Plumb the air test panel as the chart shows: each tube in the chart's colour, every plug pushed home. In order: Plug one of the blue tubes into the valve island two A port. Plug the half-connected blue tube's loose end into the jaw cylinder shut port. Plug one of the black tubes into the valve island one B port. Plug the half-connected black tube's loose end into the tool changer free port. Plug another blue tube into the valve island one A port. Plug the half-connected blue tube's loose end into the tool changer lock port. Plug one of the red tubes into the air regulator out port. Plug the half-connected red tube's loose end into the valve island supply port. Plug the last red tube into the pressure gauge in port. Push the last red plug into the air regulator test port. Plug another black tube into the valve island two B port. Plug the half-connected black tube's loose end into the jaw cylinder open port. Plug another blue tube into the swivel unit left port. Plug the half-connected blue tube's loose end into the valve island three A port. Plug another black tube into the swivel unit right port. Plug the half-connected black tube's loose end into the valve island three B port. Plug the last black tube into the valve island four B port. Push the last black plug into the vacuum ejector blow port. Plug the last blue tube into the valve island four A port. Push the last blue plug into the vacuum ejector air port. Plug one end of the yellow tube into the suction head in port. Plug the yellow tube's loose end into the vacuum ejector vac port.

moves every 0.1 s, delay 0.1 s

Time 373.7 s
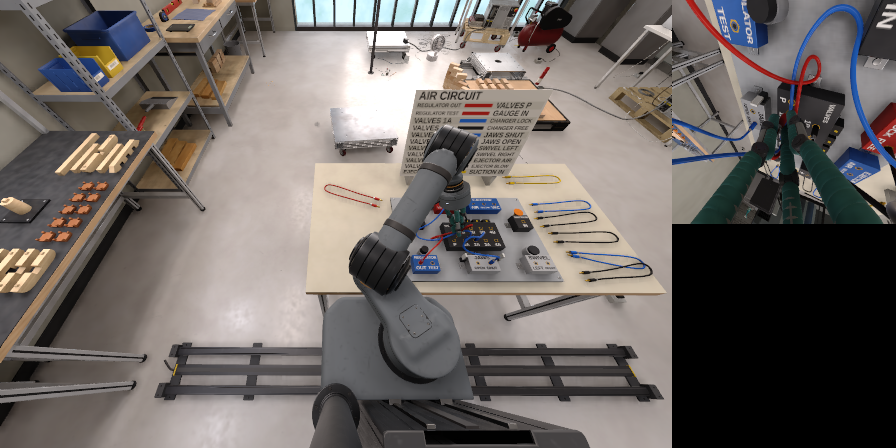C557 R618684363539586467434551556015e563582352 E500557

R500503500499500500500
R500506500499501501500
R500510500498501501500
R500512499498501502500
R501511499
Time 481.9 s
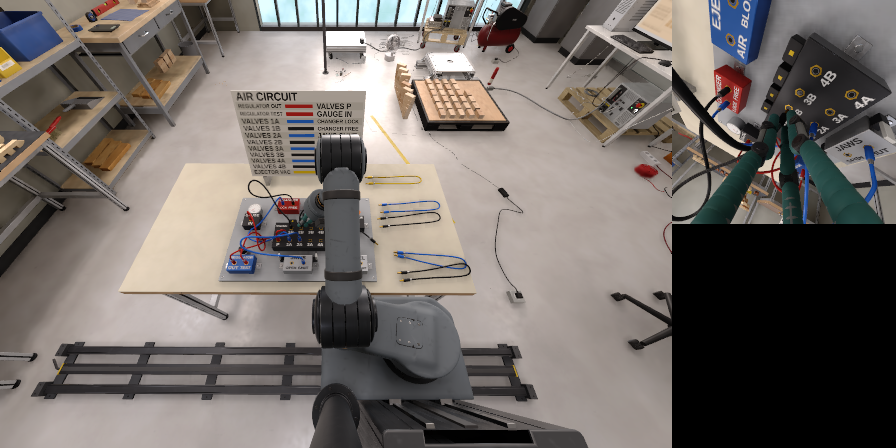C557 R467689374454587515583549472015e503574334 E500557

R499505500
R500504500
R500504500
hold
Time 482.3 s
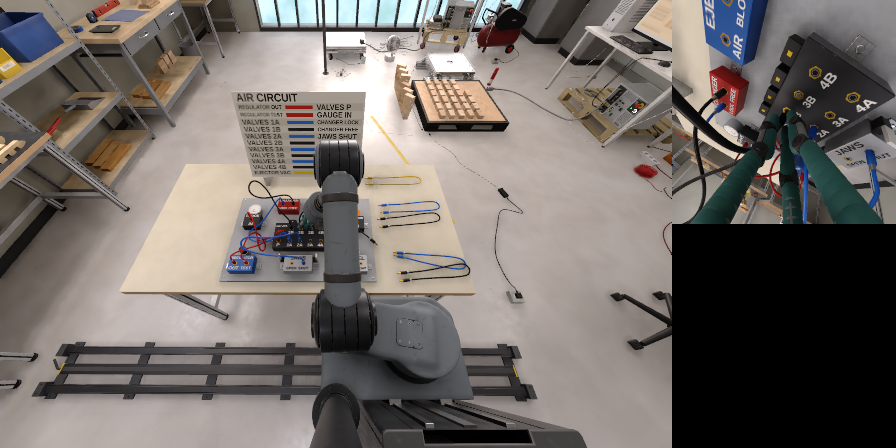C557 R466692375454587515583549473015e502576334 E500557

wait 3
R500502500
R500503500
R500505500
R500507499
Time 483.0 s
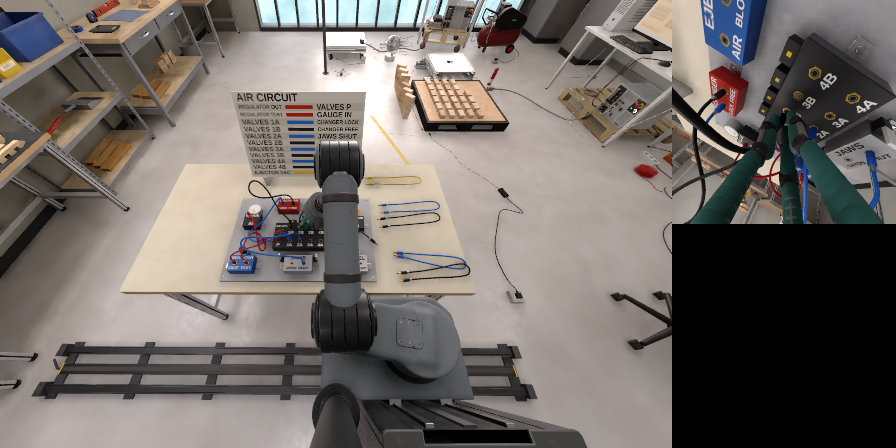C557 R467692375454587515583549473015e502577335 E500557

R500508499
R500508498
R500510498
R500512498
